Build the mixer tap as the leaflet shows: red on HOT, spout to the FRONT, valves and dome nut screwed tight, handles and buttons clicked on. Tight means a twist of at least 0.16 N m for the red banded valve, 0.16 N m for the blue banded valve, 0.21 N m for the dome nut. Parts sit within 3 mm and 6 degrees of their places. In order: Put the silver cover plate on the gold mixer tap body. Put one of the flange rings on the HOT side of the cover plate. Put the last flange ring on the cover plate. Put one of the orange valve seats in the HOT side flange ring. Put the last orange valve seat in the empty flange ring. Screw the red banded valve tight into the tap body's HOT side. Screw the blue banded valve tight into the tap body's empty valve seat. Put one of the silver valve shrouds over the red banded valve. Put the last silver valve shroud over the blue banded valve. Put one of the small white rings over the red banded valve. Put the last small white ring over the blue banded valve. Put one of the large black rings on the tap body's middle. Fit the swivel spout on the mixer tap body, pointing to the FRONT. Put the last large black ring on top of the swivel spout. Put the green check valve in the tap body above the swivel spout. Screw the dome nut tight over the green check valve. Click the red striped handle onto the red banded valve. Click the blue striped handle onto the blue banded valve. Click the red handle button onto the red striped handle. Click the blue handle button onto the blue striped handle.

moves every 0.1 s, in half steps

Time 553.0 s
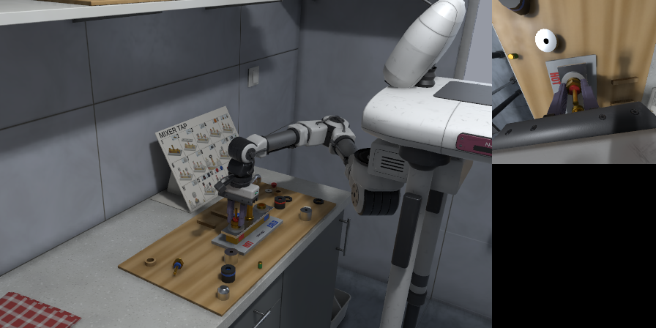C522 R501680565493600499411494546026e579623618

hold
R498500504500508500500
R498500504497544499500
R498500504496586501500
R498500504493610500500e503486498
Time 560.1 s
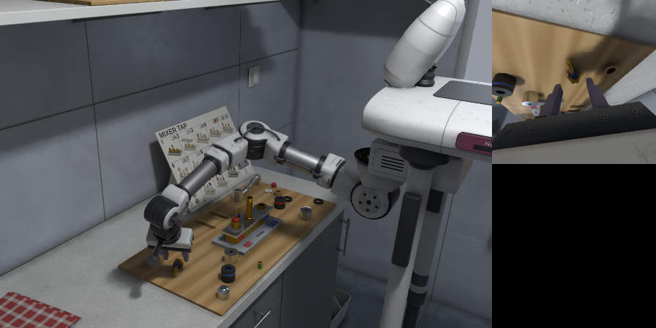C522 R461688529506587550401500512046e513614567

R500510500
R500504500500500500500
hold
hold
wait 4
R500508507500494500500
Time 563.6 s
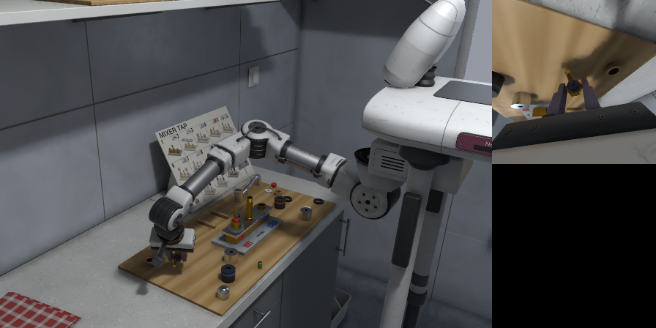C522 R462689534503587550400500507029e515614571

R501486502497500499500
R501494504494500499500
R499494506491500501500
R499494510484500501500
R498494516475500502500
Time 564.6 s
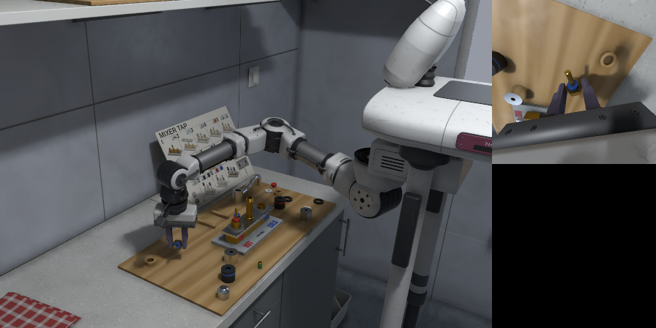C522 R461686542500600506400500506029e531620594

R497496543428500504500
R495498544427500505500
R494500542427500505500
R494500542431500505500
R495502539436500504500
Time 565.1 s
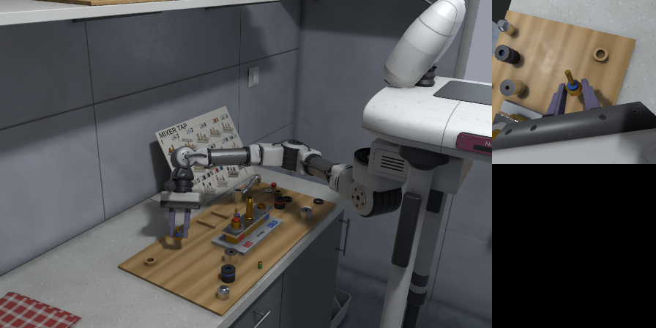C522 R460685553496584446400499506029e549644608

R496502534445500503500
R497504528451500501500
R498504523461500502500
R499506517471500503500
R500504512479500502500
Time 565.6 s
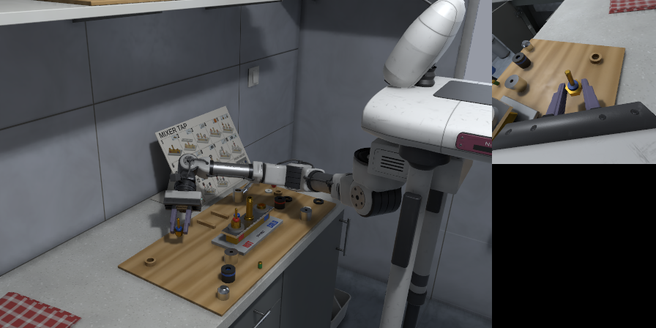C522 R459686560494558419400499507029e553660606

R498504508486500500500
R498504504
R500506500497500499500
R500514500
R500524500
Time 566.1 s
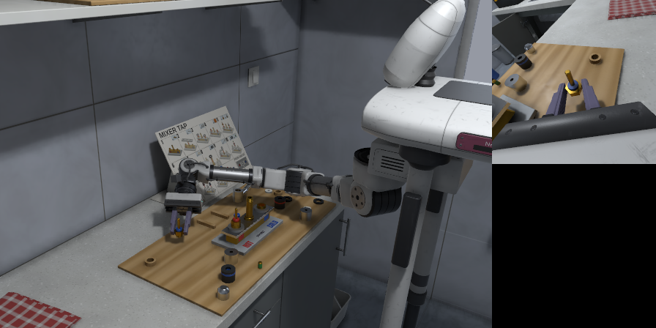C522 R459688561494550414400500507029e552663605

R500522500
R500512500
R500504500
hold
hold
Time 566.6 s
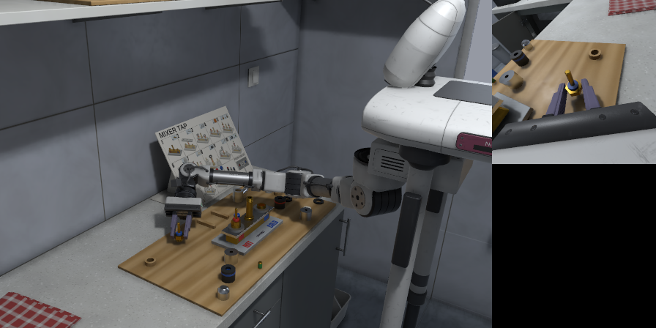C522 R459691561494550414400500507029e552665605

hold
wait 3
R500506500
R500512500
R499516498
R499514498
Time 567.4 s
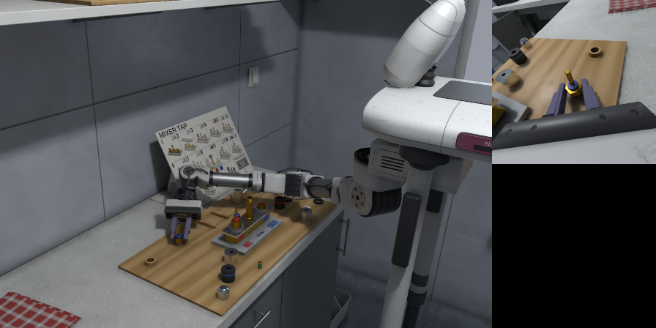C522 R459694561494550414400500507029e552666604

R499510498501500502500
R500506500
R500506500
hold
R500502500
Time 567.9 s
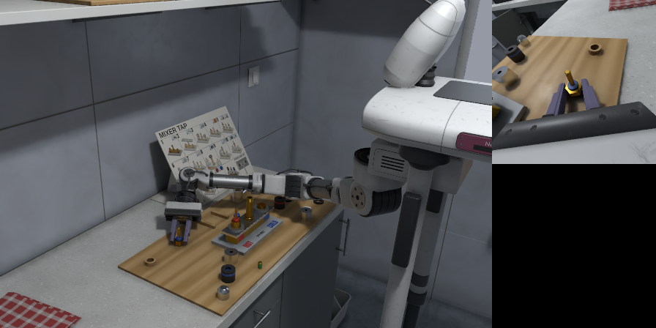C522 R459695561493551414400499507029e552667604

hold
hold
hold
R500500500500500500517
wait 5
R500496500
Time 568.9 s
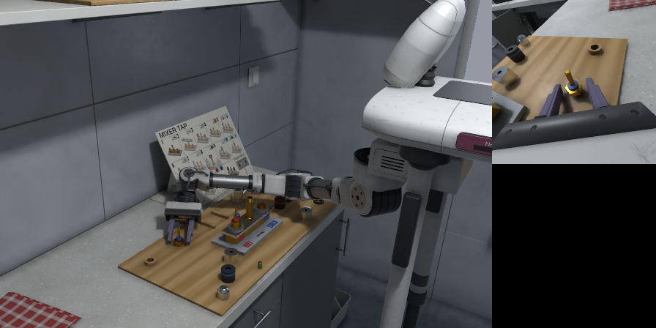C522 R459695561493551414400499507046e553667604

R499478503
R502458506
R501436509
R501428509
R501430509
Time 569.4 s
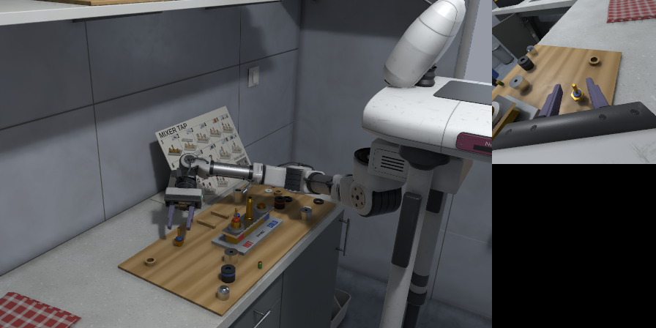C522 R459682562493551414400499507046e552661606

R500444507502500499500
R501466504512500500500
R500486500523500499500
R501494497537500497500
R501494497548500497500
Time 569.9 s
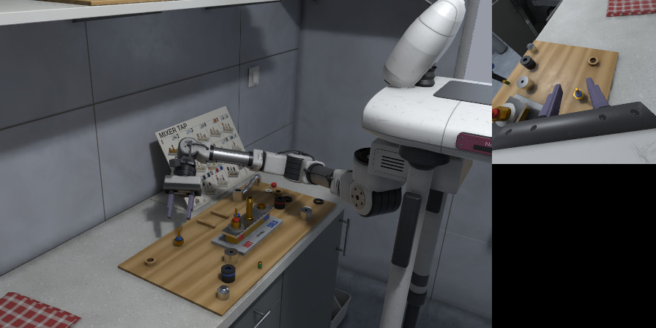C522 R459676563494566425400499507046e552652608

R501492497557500496500
R499492498563502497500
R499492498564502496500
R501492497564500496500
R501492497560500497500
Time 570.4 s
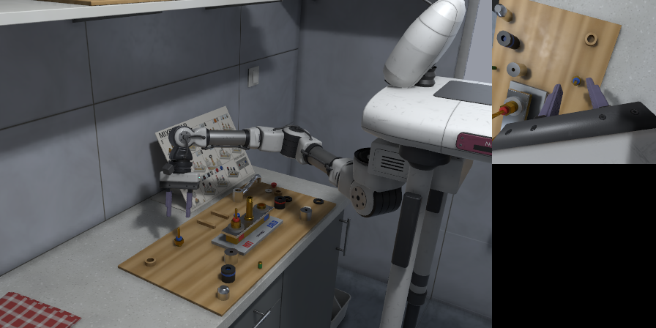C522 R459673562497596471400499507046e547630607

R499494498555500497500
R500494500544500498500
R500494500534500497500
R501498502519502500500
R500500500507500500500
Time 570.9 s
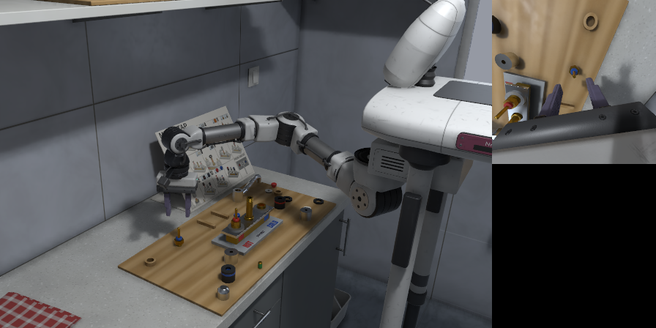C522 R459672562499600501400499507046e541616601

hold
hold
R499506498500482500496
R499514498500462500500
R498528501500440500500
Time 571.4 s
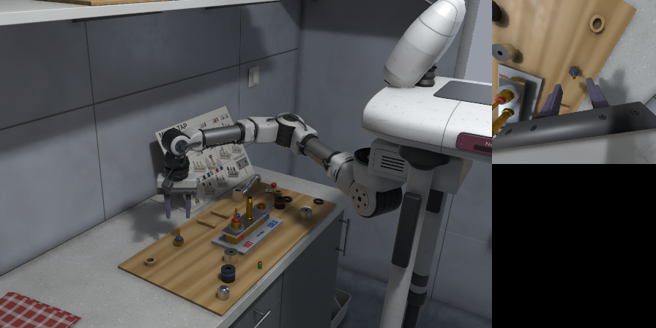C522 R459674562499600501401499489045e540617601

R498536501499432498500
R500534500499444498500
R500524500500464500500
R500514500500482500500
R500508500500492500500
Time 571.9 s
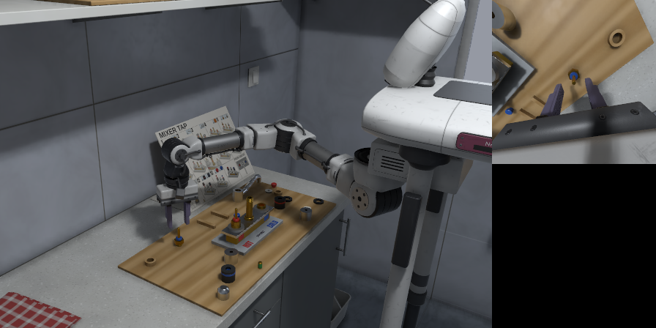C522 R459680562500600500411500455042e540622601

hold
hold
R500498500500500500500
hold
R500500500
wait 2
R501514502
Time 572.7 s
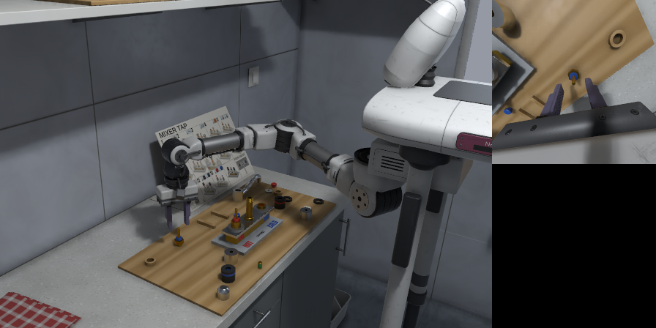C522 R459681562499600500411500454042e540622601

R501530502500502500500
R499552503
R498562501
R500556500
R500540500
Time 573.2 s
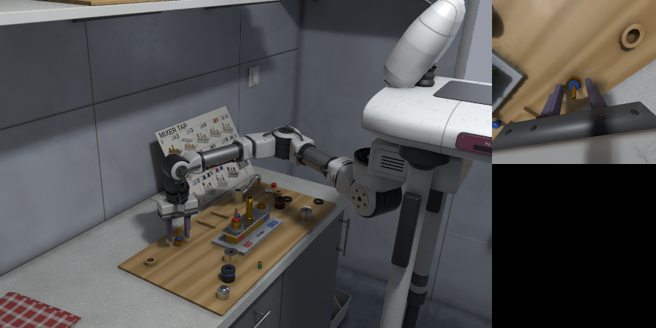C522 R459693563500600500411500455042e540628602

R500522500
hold
hold
R500500500500500500460
R500500500500500500460
R500500500500500500460
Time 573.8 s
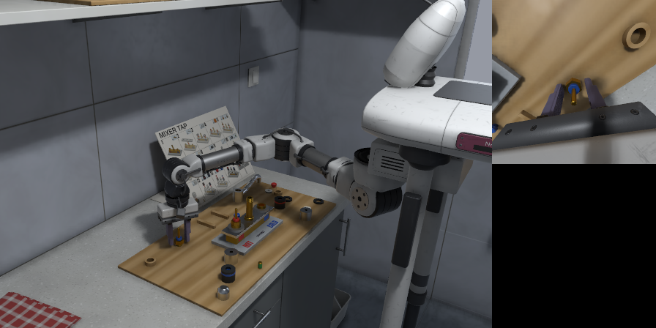C522 R459695563500600501411500455041e539630602

R500500500500500500466
hold
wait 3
R503478501
R509452503500498500500
R531424518499488498500
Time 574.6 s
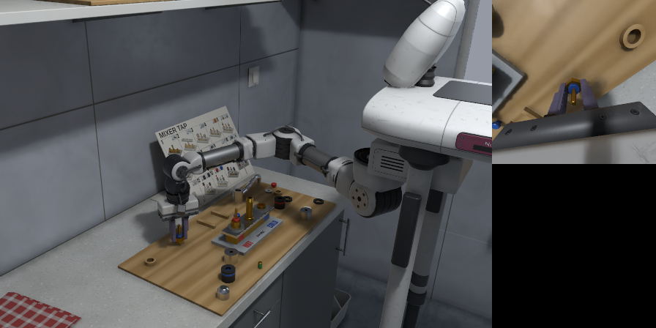C522 R460691563499600501411500454025e540627602

R557412532498476497500
R575412544498468494500
R587422548498464494500
R593432551497462492500
R597438553497460492500
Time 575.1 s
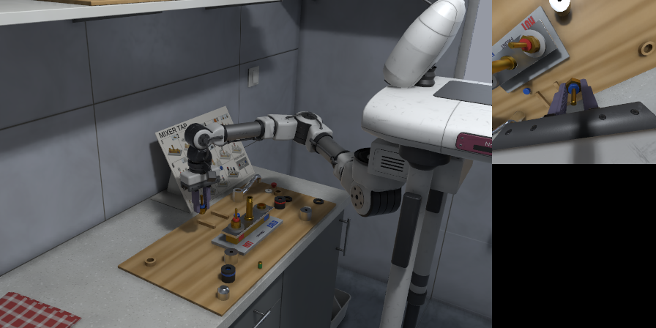C522 R478671573503600499426502432025e558618611

R599444557496458491500
R603452559496458491500e596482523
R606464559495456492500e608468515
R609478560495456492500e610478511
R609500560493454493500e610492507
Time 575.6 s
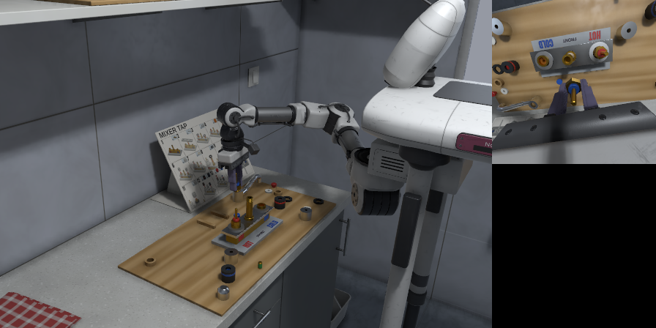C522 R504660588510600498456503410025e584612616

R602526557493456493500e606496502
R580556545494466494500e582510501
R552572528497478495500
R526566514
R509544506
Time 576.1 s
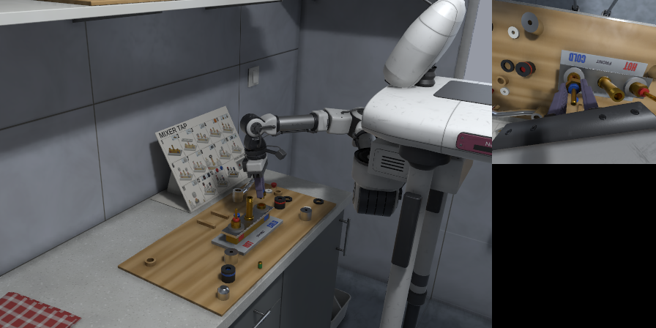C522 R522673597514599497481500402025e602617617

R501522502
R500510500
hold
hold
hold
R500500500
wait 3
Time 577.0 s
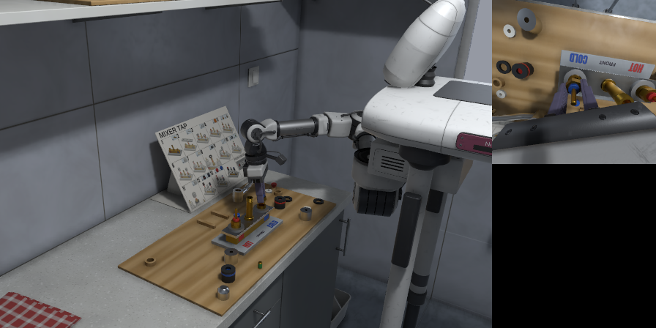C522 R522676598514599497481500402025e602618617

R499504498
R499510498498500501500
R499512498
R498508501
R496504501
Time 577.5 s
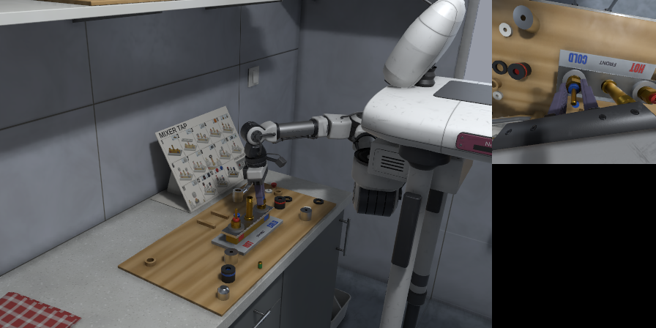C522 R522678597514599497481499402025e602620618

R496504501
R496504501502500503500
R498502501503500508500
R500502500503500519500
R503502498503500527500
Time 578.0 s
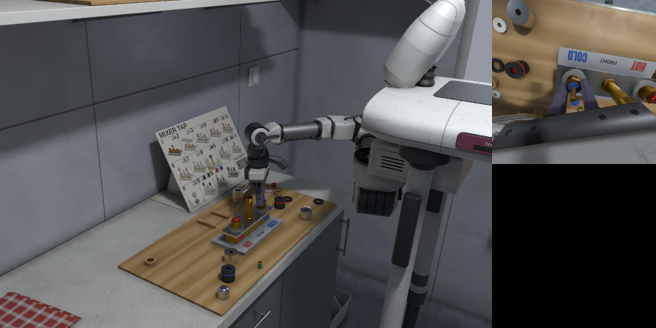C522 R522679597508600498481500402026e605621617

R503502498504500521500
R504504499
hold
hold
R503504498499546498500
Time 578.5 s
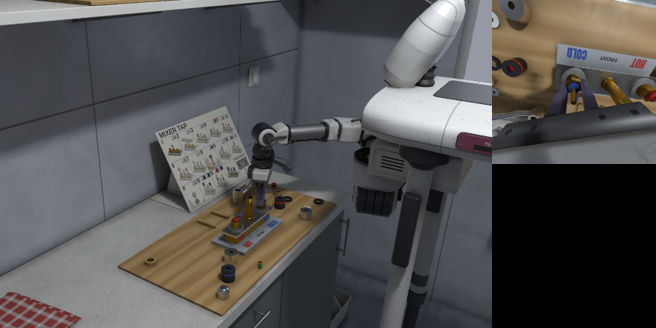C522 R522679597499600500479500402025e610623617

R503504498499592498500
R503504498499616498500
R503504498497618499500
R502504496497618499500
R502504496497618499500
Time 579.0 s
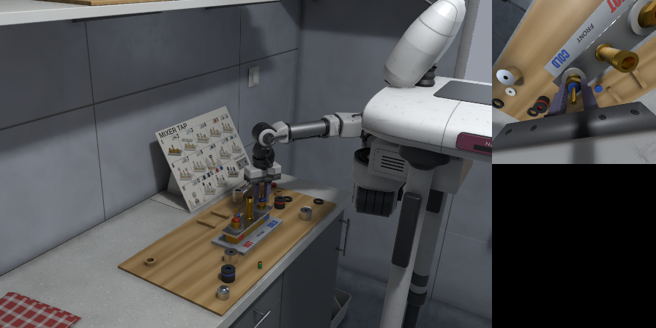C522 R522679598499600501406499465025e611617616

R501504494497618499500
R501504494497620499500
R498506494498620501500
R498506494498618501500
R497506495498618501500
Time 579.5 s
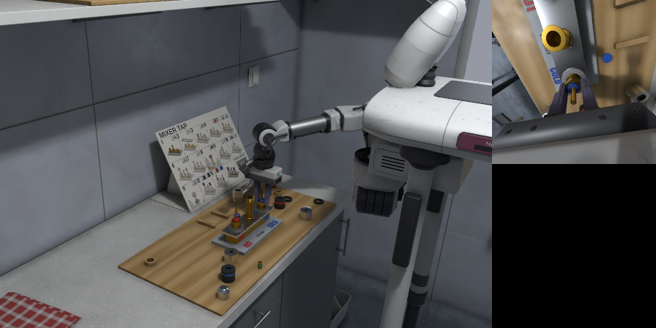C522 R523679598500600501422499562025e610609614

R497506495498618501500e498490497
R495506496498618501500e498506501
R495506496498618501500
R493506497498620501500e499506503
R493506497499620503500e501512504
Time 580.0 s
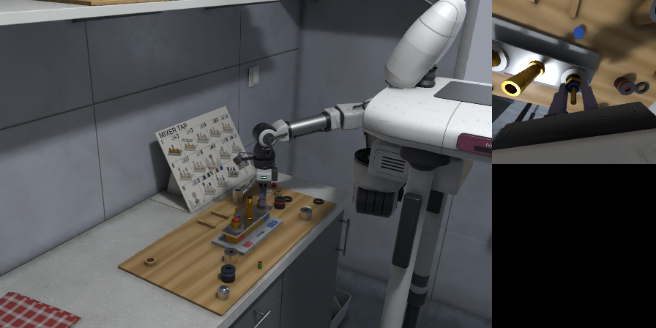C522 R523679597500600500503500600025e610607613

R492506498499618503500
R493506500498618501500e498502501
R494506502501620502500e498510504
R494506502501620502500
R495506503500618500500e498502501
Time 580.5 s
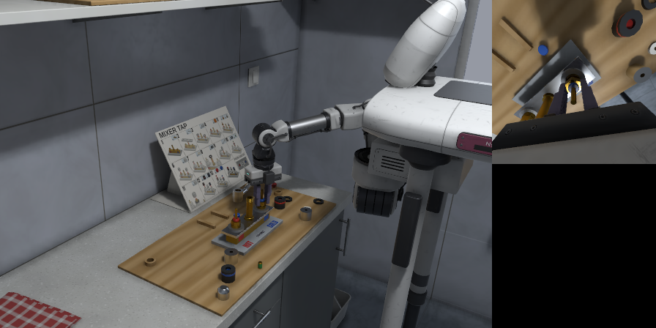C522 R523679597500600500588500548025e610607613

R495506503500618500500e499510503
R496506505500620500500
R498506504500620500500e500500500
R498506504500620500500e499508503
R501506504500612500500
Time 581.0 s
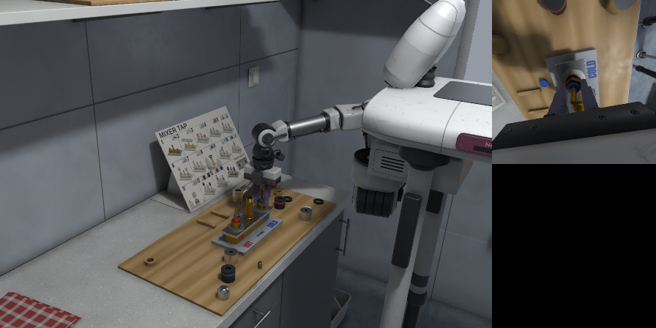C522 R522679597499600500581501441025e610608613

R501506504500572500500
R502504503502530499500
hold
hold
R502506503500502500510
hold
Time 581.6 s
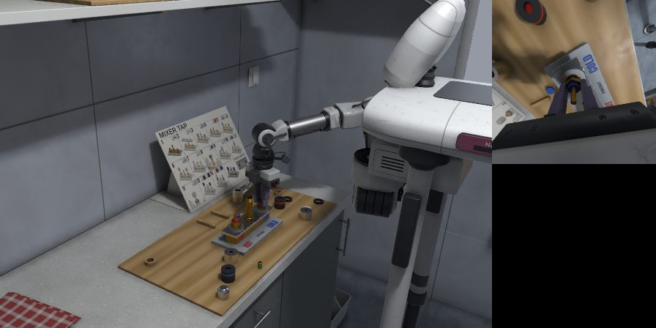C522 R522679597499600500566501425025e610606613

hold
hold
hold
hold
R502498499502492499500e499508503
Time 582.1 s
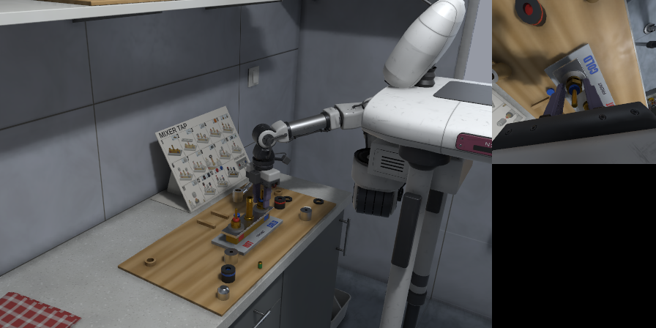C522 R522680597499600500565501424035e610606613

R500498500502452499500
R500500500500406500500
R498500501500382500500
R500500500500376500500
R500500500500376500500
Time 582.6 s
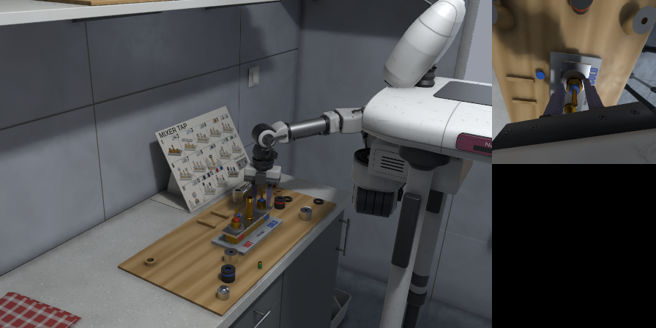C522 R522680597499600500599501490035e610613615

R500500500500376500500
R500500500500376500500
R500498500500376500500
R500498500501376502500
R500500500501376502500e499534506
